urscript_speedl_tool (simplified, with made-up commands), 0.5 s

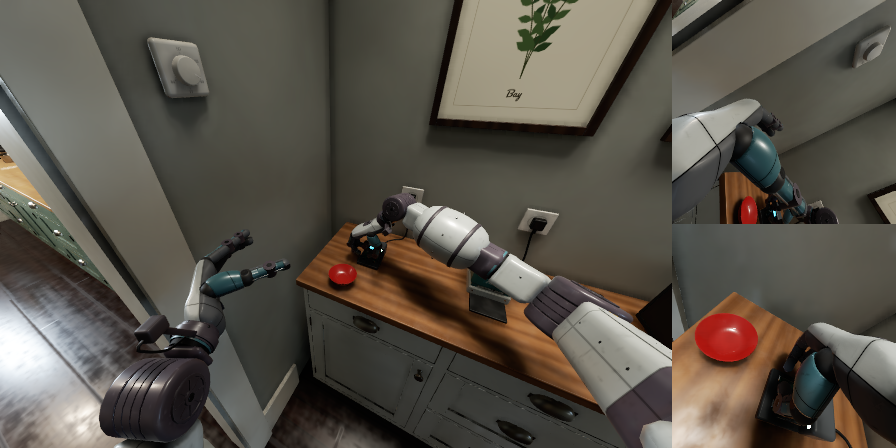R 109 568 662, 7 100 -4, -84 8 54, 9, tips 24 37 134, 26 79 136, 9 54 92. L -156 296 360, 67 -8 74, 74 -4 -68, 119, tips 21 13 152, 30 -130 154, 6 -130 154. Camera 607, 0 54 84, 100 0 0

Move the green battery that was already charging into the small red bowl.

right: speedl(in_tool([-0.002, 0.003, 0.035, 0.00, 0.00, 0.01]), a=5)
right: rq_move(234)
right: set_thumb([0.000, 0.000, 0.000])
right: set_index([0.000, 0.000, 0.000])
right: set_middle([0.000, 0.000, 0.000])
left: speedl(in_tool([0.000, 0.000, 0.000, 0.00, 0.00, 0.00]), a=5)
left: rq_move(0)
left: set_thumb([0.000, 0.000, 0.000])
left: set_index([0.000, 0.000, 0.000])
left: set_middle([0.000, 0.000, 0.000])
